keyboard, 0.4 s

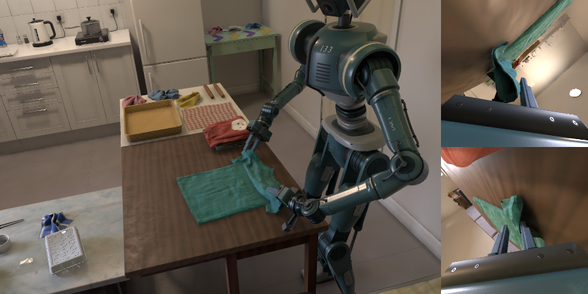R 55 829 1480, -54 61 -59, 66 73 15, 25. L 121 812 1124, -49 22 84, -58 -81 -12, 22. Base. Camera 1656, -4 48 88, 100 9 0

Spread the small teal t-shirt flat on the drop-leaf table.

R> d22 r5 w15 i2 e1 l2 z5 L> d31 r3 s12 k2 q4 l3 z8
